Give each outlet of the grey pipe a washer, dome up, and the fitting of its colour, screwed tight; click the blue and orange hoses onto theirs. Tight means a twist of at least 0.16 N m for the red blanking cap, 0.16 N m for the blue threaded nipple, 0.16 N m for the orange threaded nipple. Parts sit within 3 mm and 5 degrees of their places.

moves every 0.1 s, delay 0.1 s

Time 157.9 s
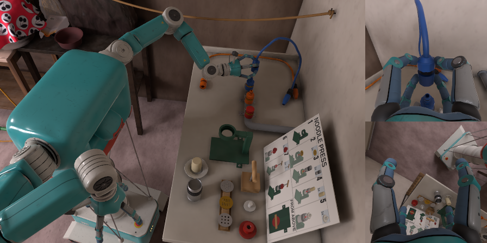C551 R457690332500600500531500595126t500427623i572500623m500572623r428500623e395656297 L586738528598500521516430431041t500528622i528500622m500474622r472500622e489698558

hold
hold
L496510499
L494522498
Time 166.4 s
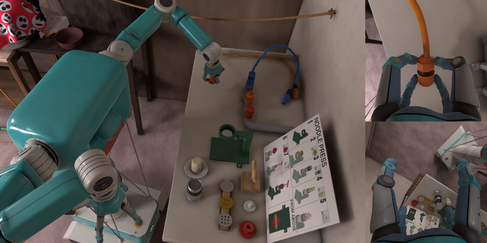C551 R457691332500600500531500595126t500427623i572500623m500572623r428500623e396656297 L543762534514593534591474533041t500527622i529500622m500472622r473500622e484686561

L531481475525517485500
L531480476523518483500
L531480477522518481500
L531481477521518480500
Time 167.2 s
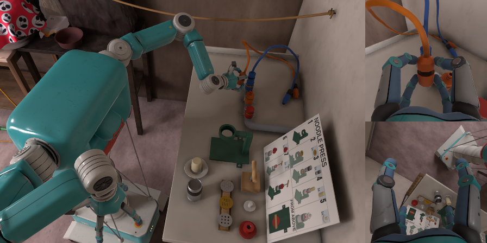C551 R457691332500600500531500595126t500427623i572500623m500572623r428500623e395656297 L572745514576532556560433457041t500527622i529500622m500472622r473500622e503697543

L523485484511514481500e507504489
L515489489507510487500e505502492
L505494495
hold
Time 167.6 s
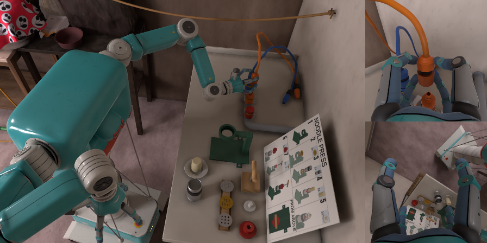C551 R457691332500600500531500595126t500427623i572500623m500572623r428500623e396656297 L583739506591501542530429436041t500527622i529500622m500472622r473500622e506700539

hold
L500499501500500499500
hold
L499499500
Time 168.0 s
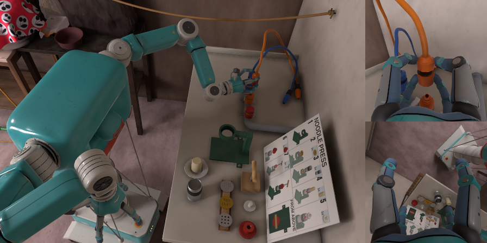C551 R457690332500600500531500595126t500427623i572500623m500572623r428500623e396656297 L583739506591500541529429435041t500527622i529500622m500472622r473500622e506700538

hold
L499498500
hold
hold
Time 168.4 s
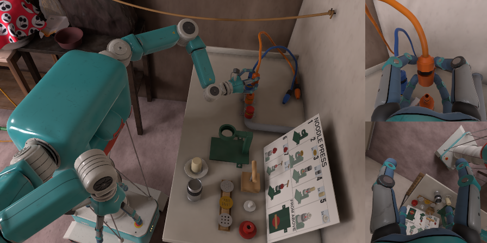C551 R457690332500600500531500595126t500427623i572500623m500572623r428500623e396656297 L583739506591500541529429435041t500527622i529500622m500472622r473500622e506700538

hold
hold
hold
L497510498
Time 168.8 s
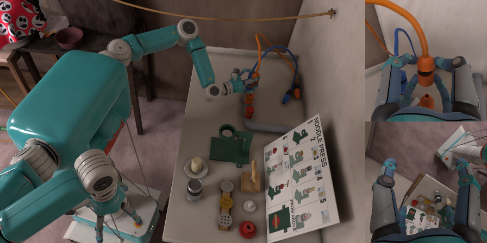C551 R457691332500600500531500595126t500427623i572500623m500572623r428500623e396656297 L583739506591500541529429435041t500527622i529500622m500472622r473500622e506700538

L494522496501500501500
L495525497t500468480i456500467m501544467
L498521499m501544467
L499517500m501544467
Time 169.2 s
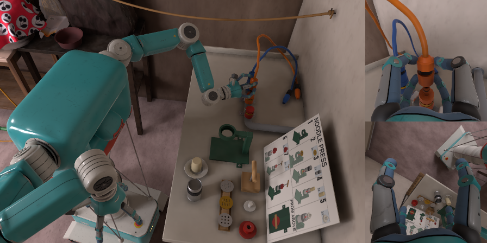C551 R457691332500600500531500595126t500427623i572500623m500572623r428500623e396656297 L582746505591500541529430435041t500527622i529500622m500472622r473500622e507705536

L499514500m501544467
L500512500m501544467
L500512501m501544467
L499516501m501544467
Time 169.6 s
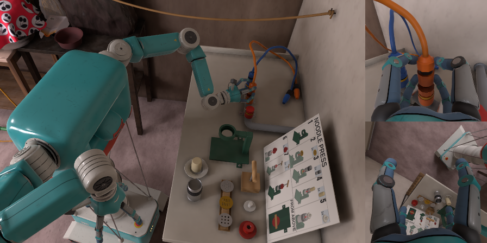C551 R457690332500600500531500595126t500427623i572500623m500572623r428500623e396656297 L582752504591499541529430435041t500527622i529500622m500472622r473500622e507709534

L500517501m502544467
L500520501m502544467
L500523501t500467479
L500520501
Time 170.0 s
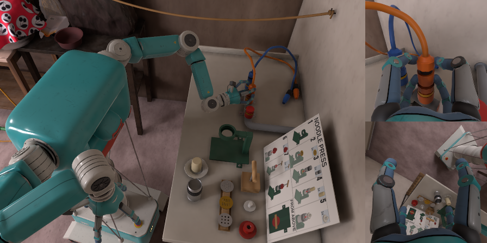C551 R456690332501600500531500595126t500427623i572500623m500572623r428500623e396656297 L581756504591498541528429435041t500527622i529500622m500472622r473500621e507712533

hold
hold
hold
hold
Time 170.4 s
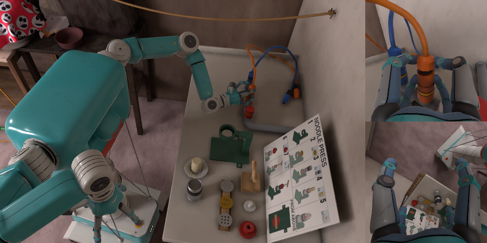C551 R456691332501600500531500595126t500427623i572500623m500572623r428500623e396656297 L582756504591497541527429435041t500527622i529500622m500472622r473500621e507712533

L500514501
L500508501
L500504501
L500500501
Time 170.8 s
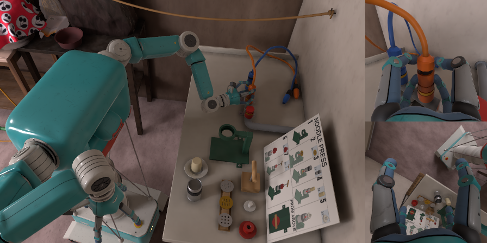C551 R456691332501600500531500595126t500427623i572500623m500572623r428500623e396656297 L582756504591498541528430435041t500527622i529500622m500472622r473500621e507712533

L500497501
L500496501
L500495501
hold
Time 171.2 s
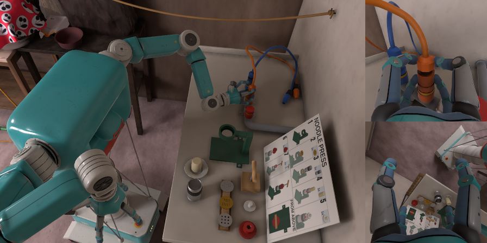C551 R457690332500600500531500595126t500427623i572500623m500572623r428500623e396656298 L582755504591500541530430435041t500527622i529500622m500472622r473500622e507711534

hold
L499497501500500499500t500481492i474500488m500526488r526500488
Lt500501500i499500500m500501500r501500500
L498498500t500502500i501500500m500499500r499500500
L496499499t500502500i502500500m500498500r498500500
L489499496t500503500i503500500m500498500r498500500
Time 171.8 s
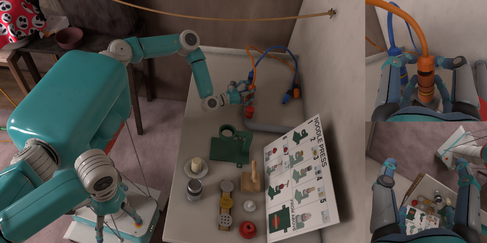C551 R457690332500600500531500595126t500427623i572500623m500572623r428500623e396656298 L581755504591500541529430435046t500529622i531500622m500470623r470500622e507711534

L480499492t500507500i507500500m500493500r494500500
L475496490499500503500t500508500m500493500r493500500
L475492490497500507500t500506501r494500501
L478486490494500513500i502500501
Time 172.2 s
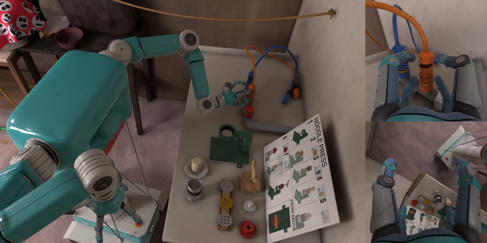C551 R457690332500600500531500595126t500427623i572500623m500572623r428500623e396656298 L574755501591502541530430436058t500536622i536500622m500465623r465500622e507711535

L480482492492500518500i501500501
L482479492491500520500m500499500r499500500
L483479493491500520500r499500500e495471510
L485481494492500518500
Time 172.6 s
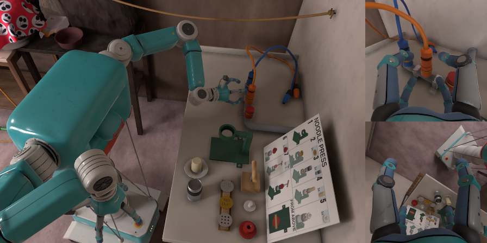C551 R457690332500600500531500595126t500427623i572500623m500572623r428500623e396656298 L566748497587528540547432443063t500538623i538500623m500462623r462500623e505702540

L487484495493500515500
L492491497496500509500
L497496499498500503500
L500499500
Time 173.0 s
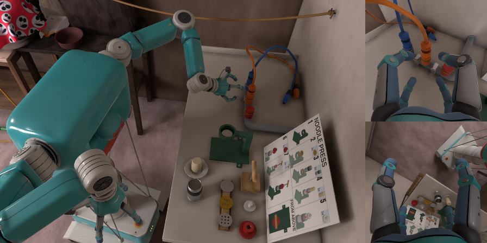C551 R457690332500600500531500595126t500427623i572500623m500572623r428500623e396656297 L560743495579550536561439450063t500538623i538500623m500462623r462500623e503693543

hold
hold
hold
hold
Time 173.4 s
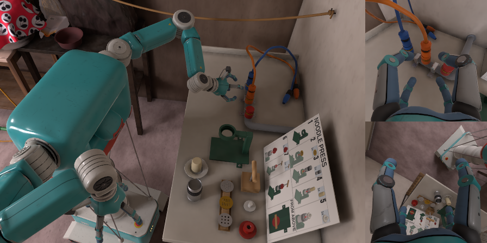C551 R457690332500600500531500595126t500427623i572500623m500572623r428500623e396656297 L560743495579550535561439450063t500538623i538500623m500462623r462500623e503693543

L499499501
hold
hold
hold
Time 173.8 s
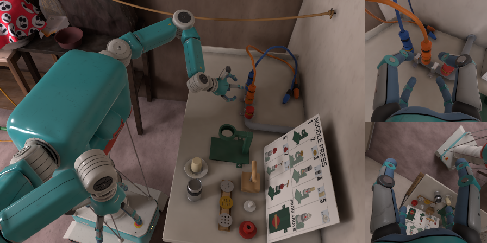C551 R457690332500600500531500595126t500427623i572500623m500572623r428500623e395656297 L560743495579550535561439450063t500538623i538500623m500462623r462500623e502693543

done
